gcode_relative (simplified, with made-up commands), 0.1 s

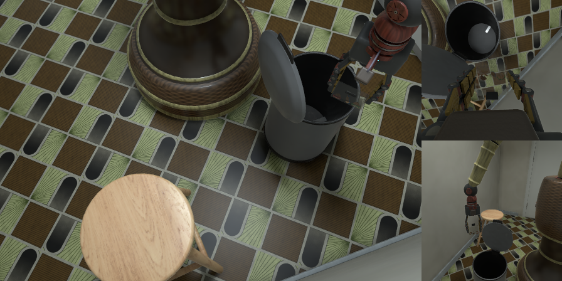R 546 274 570, -3 1 -100, 71 71 -1, 70. Camera 872 -103 1267, -38 5 -92, 23 97 -4

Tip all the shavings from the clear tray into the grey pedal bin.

G91 G1 X-10.5 Y5.6 Z-9.4 A-1.6 B-1.9 C3.5 S67.6
